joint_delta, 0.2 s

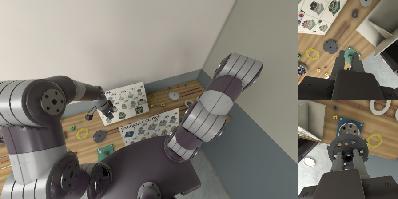R joints 60 10 37 100 1 34 -86, 238 -487 1123, 1 1 -100, 43 -90 0, 25. L joints -15 6 28 111 0 36 -46, 366 105 1159, -1 0 -100, -88 -48 1, 19. Torso joints 890. Base. Camera 9 -27 1755, 54 -19 -82, -34 -94 0

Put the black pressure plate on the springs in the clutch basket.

R505564539476494418484487 L500500500500499500501500 B500500500
